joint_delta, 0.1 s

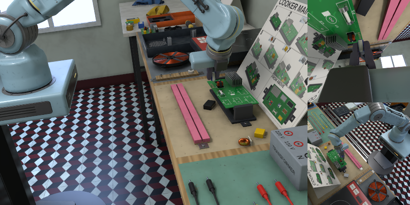R joints 12 56 -13 80 20 72 25, 634 -122 94, 0 43 -90, -100 1 0, 11. Torso joints 542. Camera 383 -993 469, 6 89 -45, 99 -12 -10

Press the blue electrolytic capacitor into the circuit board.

R526557497371458577505489
